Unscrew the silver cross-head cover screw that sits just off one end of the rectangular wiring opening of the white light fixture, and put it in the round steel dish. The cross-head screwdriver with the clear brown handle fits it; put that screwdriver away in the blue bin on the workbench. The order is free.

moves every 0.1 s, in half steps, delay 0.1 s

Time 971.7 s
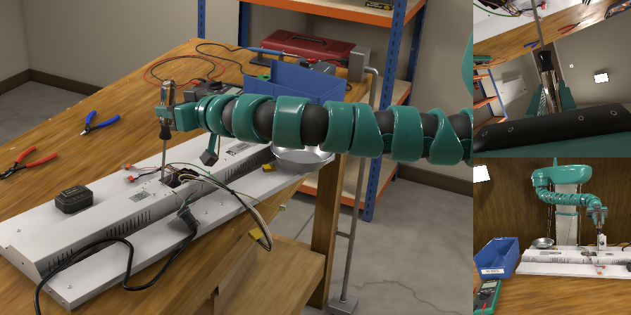C529 R468645557433528569427495432025e566628505

R503498497
R503502499
R503506499500500500500
R503510499
R503512499499498497500
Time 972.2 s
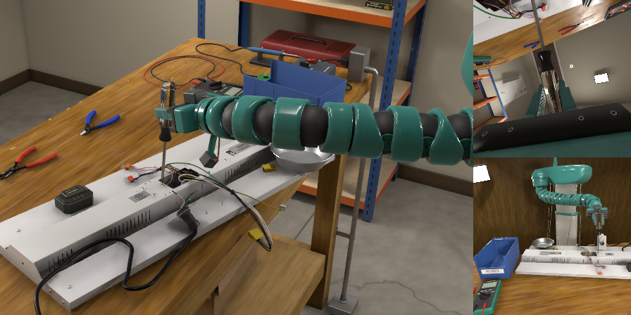C529 R468646557433528569427495432025e566628505

R500508500500492496500
R496510500499484493500
R491510501499478491500
R491510501500476489500
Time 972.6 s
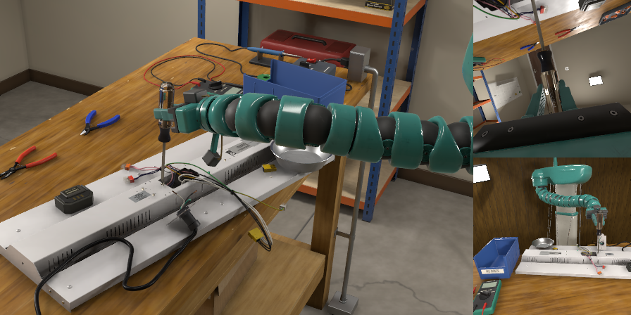C529 R467646557429530563433496426025e567631507

R490508503500474489500
R492508503499474491500e510514539
R494508504500474494500
R496508500502474494500
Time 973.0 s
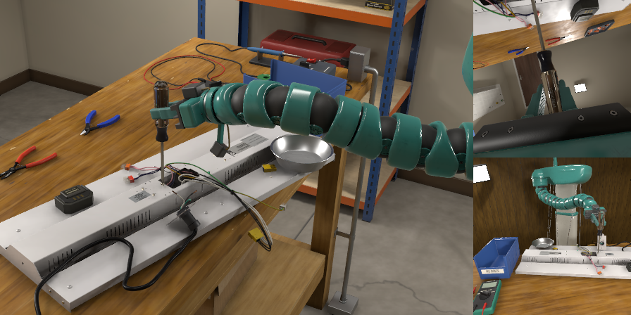C529 R465646557420534549447499415025e569635514

R496508500502474494500
R497508503501476496500
R497508501501478496500
R498508499501480496500
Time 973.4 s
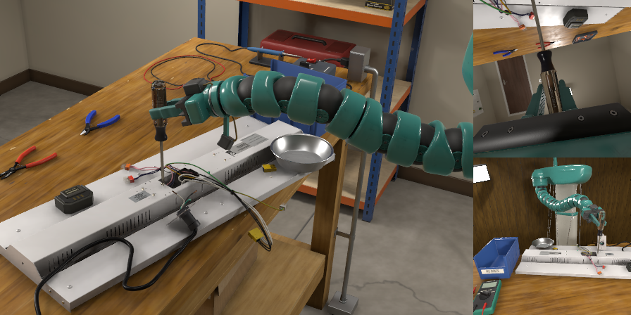C529 R464646557413536534463500407025e572637523

R500508500501482496500
R500508500501482498500
R502508501501482498500
R503508499501482498500
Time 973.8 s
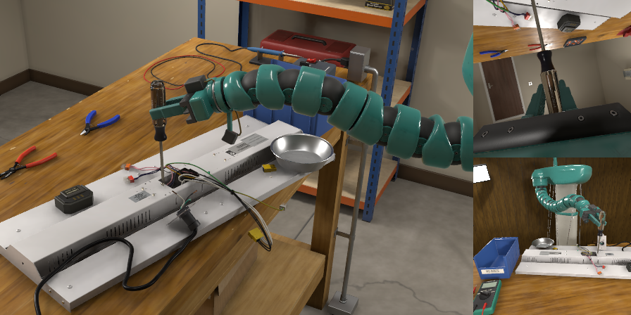C529 R463646557410537523475499403025e573637531

R503508499501482498500
R503508499501482498500
R503508497503482499500
R503508497503482499500
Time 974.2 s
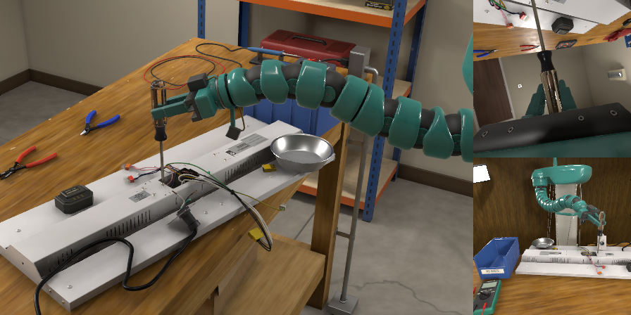C529 R463646557407536511488499401025e575637538

R503508497503482499500
R505508498503480499500
R506508496503480499500
R508508497503482499500
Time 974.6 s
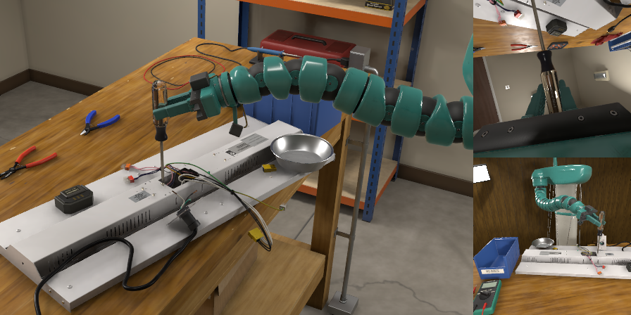C529 R464646557406534499501500400025e577634545

R509508495502482501500
R509510495502480501500
R509510495502478501500
R509510493504476501500
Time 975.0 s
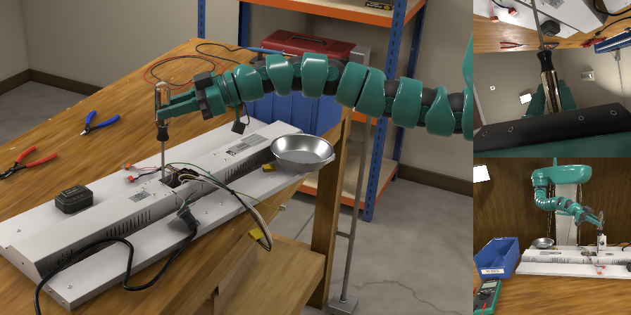C529 R465646556406531487514500401025e579633552

R512510492506474502500
R514510493506474502500
R511510494506478502500
R509510495504486500500
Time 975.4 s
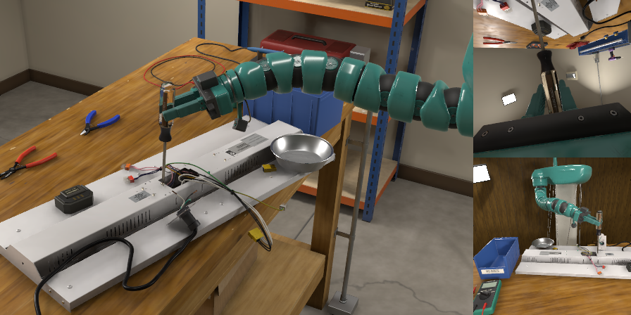C529 R467646555408527471531504405025e579632557

hold
hold
R503508499501498496500
hold
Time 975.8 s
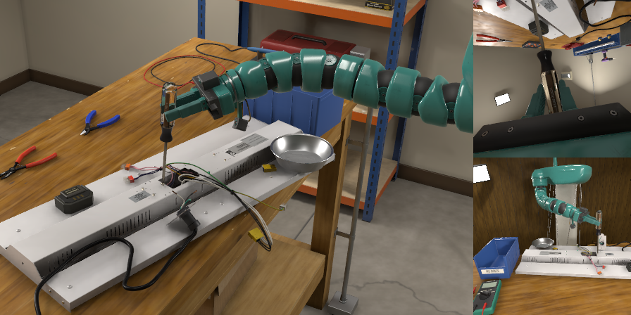C529 R468646555409527467535505407025e579630559

hold
R505506498
R508504501
R508496501
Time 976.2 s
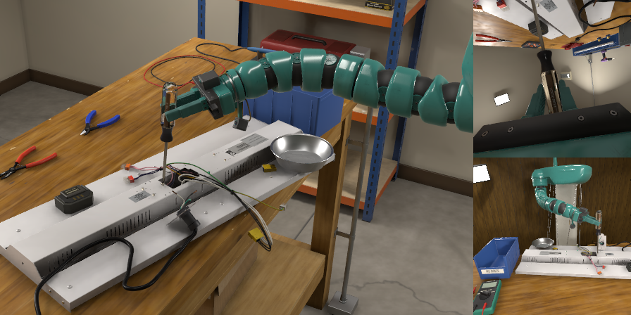C529 R468646555409527467536505407025e579630559

R504488501500504496500
R491488501499516493500
R481496499497532490500
R479496498497542492500
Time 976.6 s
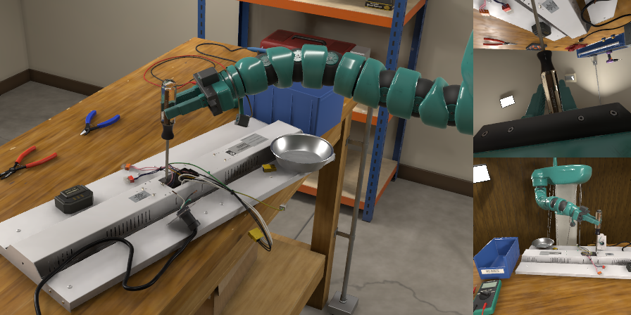C529 R467645556409531474529503404025e579630558

R484494502497548492500
R487496506497550492500
R491500505498554495500
R498496506501560498500
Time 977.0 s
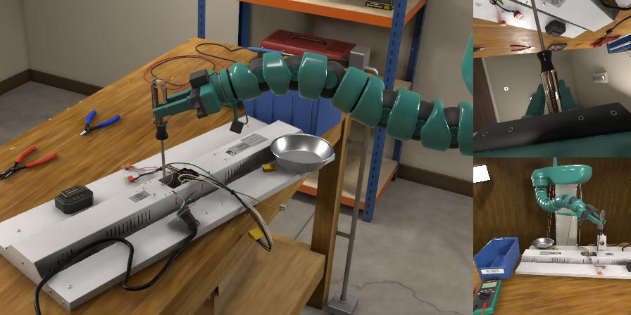C529 R463645557407537504496500400025e576635544

R503496503502562501500e474502393
R511494500502562505500e478496399
R516496498503560510500e477490402
R520496497504558512500e478476400
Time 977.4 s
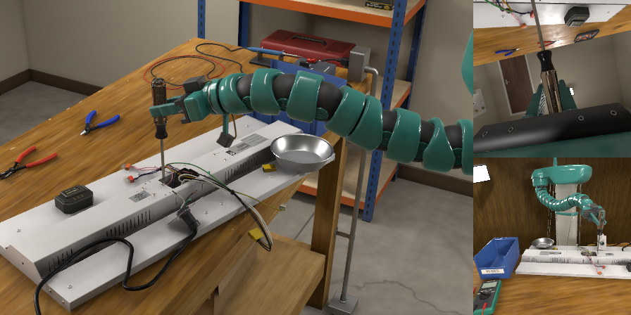C529 R464645558417536542455499411025e571636523

R523494496502550512500e478460416
R526496495500542511500e482452439
R518496499501526507500
hold
